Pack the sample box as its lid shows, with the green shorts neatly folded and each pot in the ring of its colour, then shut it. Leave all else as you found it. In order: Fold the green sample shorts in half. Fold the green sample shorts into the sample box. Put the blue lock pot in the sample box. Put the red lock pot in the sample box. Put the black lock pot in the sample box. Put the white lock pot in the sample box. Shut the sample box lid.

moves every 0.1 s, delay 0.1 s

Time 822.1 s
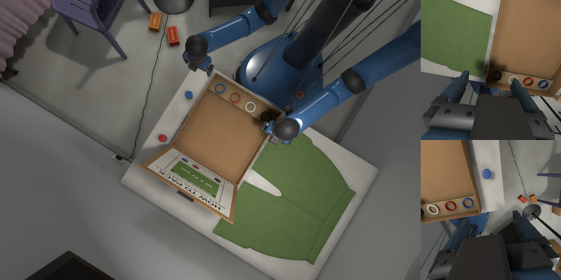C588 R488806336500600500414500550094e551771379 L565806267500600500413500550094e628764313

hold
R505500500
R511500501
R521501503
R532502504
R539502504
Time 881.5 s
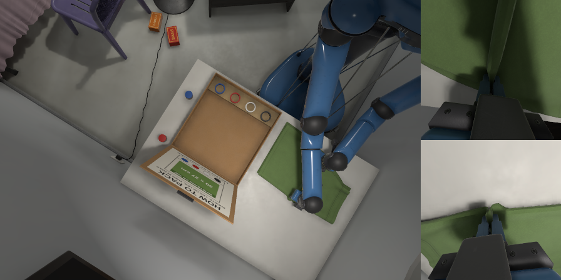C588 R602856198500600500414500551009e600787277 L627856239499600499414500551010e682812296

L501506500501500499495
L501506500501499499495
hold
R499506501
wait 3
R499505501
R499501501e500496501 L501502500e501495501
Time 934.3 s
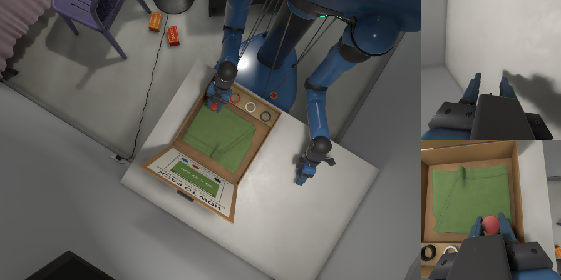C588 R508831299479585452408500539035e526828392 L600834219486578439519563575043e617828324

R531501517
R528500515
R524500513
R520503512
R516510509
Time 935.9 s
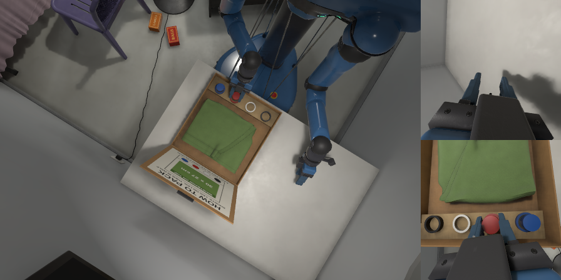C588 R529842311479585452408500539035e521827408 L600834219486578439519563575043e617828324

R500503501
R500503501
R500504500
R500504500
R500503500
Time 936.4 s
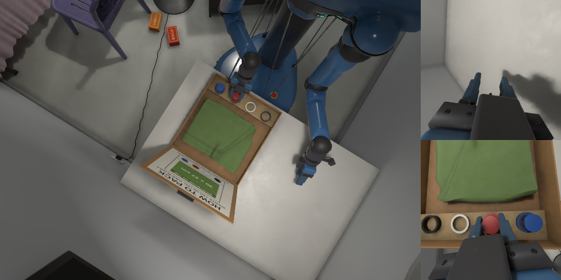C588 R529844311479585452408500539035e520826409 L600834219486578439519563575043e617828324

R500502500
R500503500
R500503500
R500503500
R500503500
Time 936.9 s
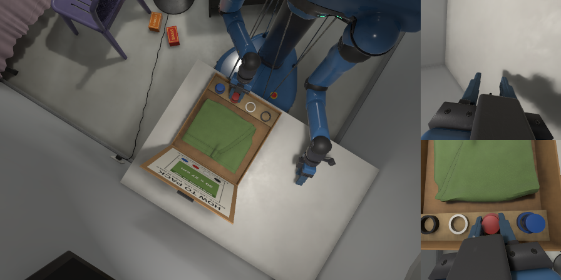C588 R529846311479585452408500539035e520826410 L600834219486578439519563575043e617828324

R501503500
R501502500
R500502500
hold
R500500500
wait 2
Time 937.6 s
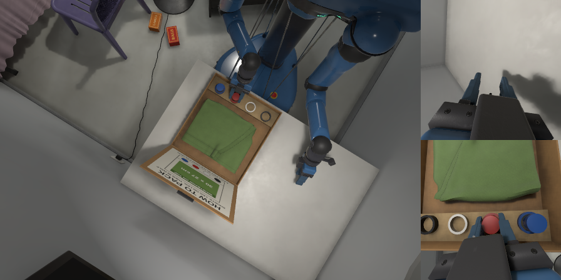C588 R529846311479585452408500539035e520826410 L600834219486578439519563575043e617828324

hold
hold
hold
R500500500500500500512
hold
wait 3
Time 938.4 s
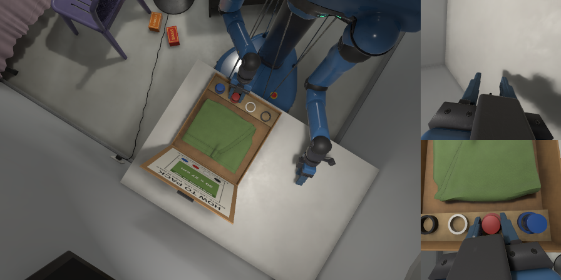C588 R529846311479585452408500539047e520826410 L600834219486578439519563575043e617828324

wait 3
R500497501
R500493501
R501487501
R501482501
R501480501
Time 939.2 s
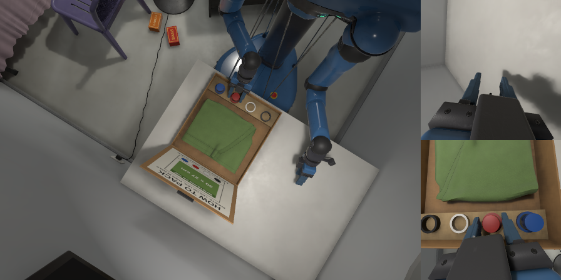C588 R529842311479585452408500539047e521827408 L600834219486578439519563575043e617828324

R499480500
R492482498
R482486496499500500503
R467489491499499501500
R456491487499499501500
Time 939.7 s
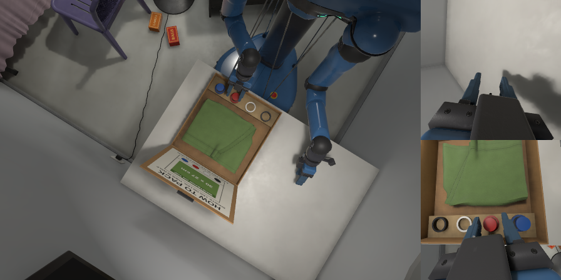C588 R524833310480585451408500539047e524828403 L600834219486578439519563575043e617828324

R453495486499499501500
R454497486498499501500
R456499487
R457500488
R456500488499499501503
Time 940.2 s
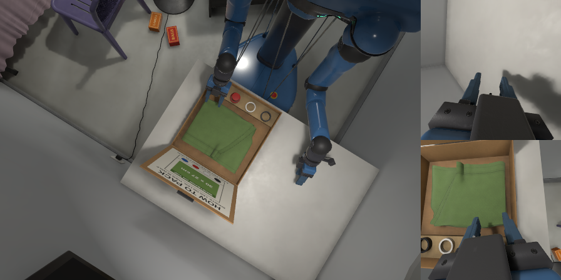C588 R499831302480584449407500537050e527828393 L600834219486578439519563575043e617828324

R456500489
R457500489
R457501487499500500500
R458501486499499501500
R460500485499499501500
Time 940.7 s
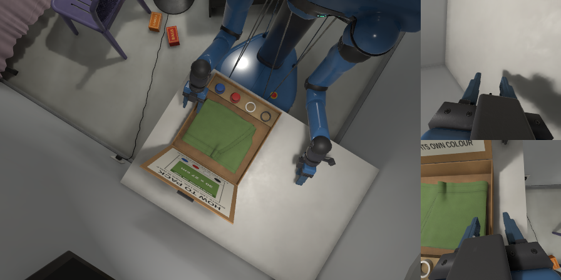C588 R477831296480583448407501536053e522828383 L600834219486578439519563575043e617828324

R463500482
R465501480499500501500
R468501477
R471501475499499501500
R475501472
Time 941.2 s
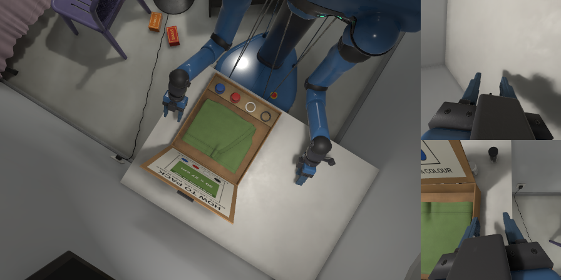C588 R455832283480582446406500534053e508824368 L600834219486578439519563575043e617828324

R476502469499500500500
R476504467498500500500
R476505466
R476506465499499501500
R477506465499499501500
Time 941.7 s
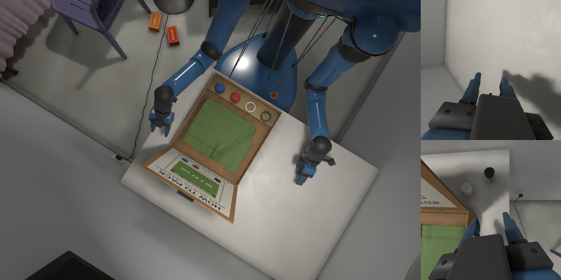C588 R442834265481581444406501533053e498817354 L600834219486578439519563575043e617828324

R478507465
R480507465499500501500
R483507466
R487508467
R491507470
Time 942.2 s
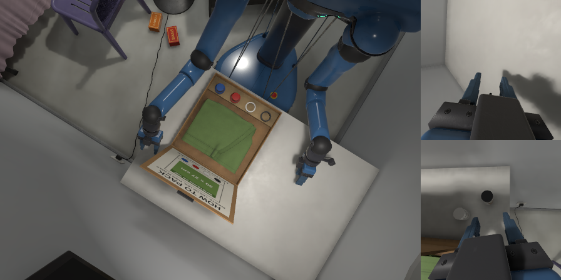C588 R431838246481580443405500532053e489805341 L600834219486578439519563575043e617828324

R493506474
R495505480
R497504484
R499503489
R499501494
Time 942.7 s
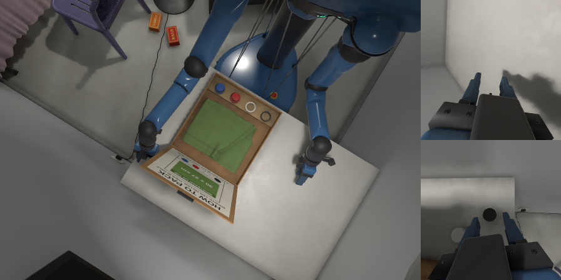C588 R428842234481580443405500532053e485795332 L600834219486578439519563575043e617828324

R500500498
R500500500
hold
hold
R500503499
R500507497
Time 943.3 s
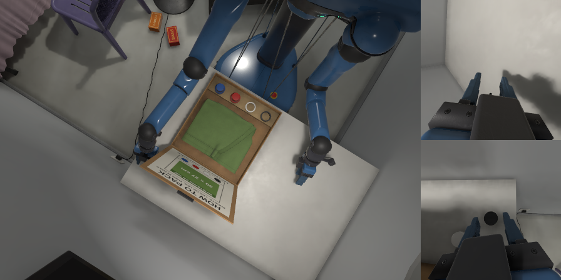C588 R428842233480580443405500532053e485794332 L600834219486578439519563575043e617828324

R499510496
R498512495
R499513495
R499513495499499500500
R499511496
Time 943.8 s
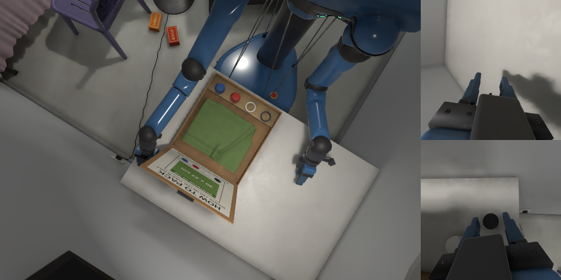C588 R427849230481580443405500532053e483790329 L600834219486578439519563575043e617828324

R499509497500500500500
hold
hold
hold
hold
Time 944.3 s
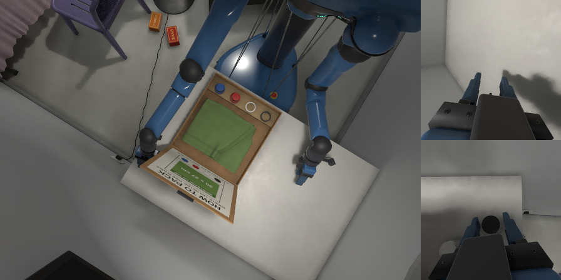C588 R427852229481579442405500532053e482787327 L600834219486578439519563575043e617828324

R500500500500500500497
hold
hold
R500499500500500500497
hold
R500500501500500500497
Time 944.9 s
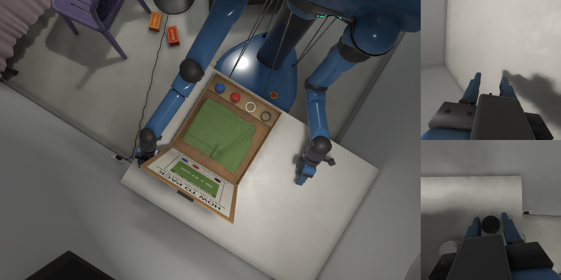C588 R427852229481579442405500532047e482787327 L600834219486578439519563575043e617828324

hold
R500500500500500500497
R500499500
R500499500500500500497
hold
